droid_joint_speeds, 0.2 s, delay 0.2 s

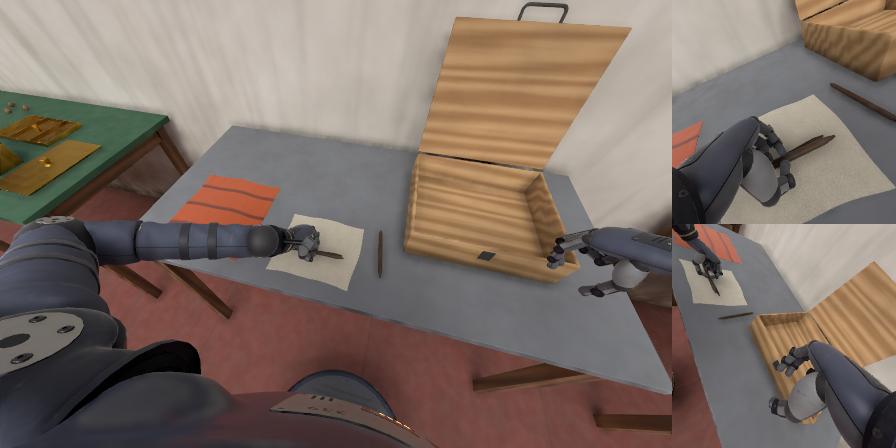R joints -24 80 32 128 89 -65 -2, 410 -330 1055, 0 0 -100, 82 57 0, 39, tips 15 20 124, 24 74 125, 6 74 125, -10 40 66, -22 39 60. L joints 49 60 -87 117 20 -44 88, 466 174 828, 0 -31 -95, -100 1 0, 2, tips 18 -34 106, 18 -57 108, 7 -45 63, -10 -43 56, -22 -42 51. Torso joints 734. Base. Head 15 52. Camera 123 19 1439, 60 16 -79, 26 -97 0

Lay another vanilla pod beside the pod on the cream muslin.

[0.00, 0.01, 0.00, 0.00, 0.00, 0.00, 0.01, 0.59, 0.000, 0.000, 0.000, 0.000, 0.000, 0.000, 0.000, 0.000, 0.000, 0.000, 0.000, 0.000, 0.000, 0.000, 0.000, -0.04, -0.03, 0.00, -0.06, -0.05, 0.04, 0.02, 1.00, 0.000, 0.000, 0.000, 0.000, 0.000, 0.000, 0.000, 0.000, 0.000, 0.000, 0.000, 0.000, 0.000, 0.000, 0.000, 0.000, 0.000, 0.000, 0.00, 0.00, 0.00]
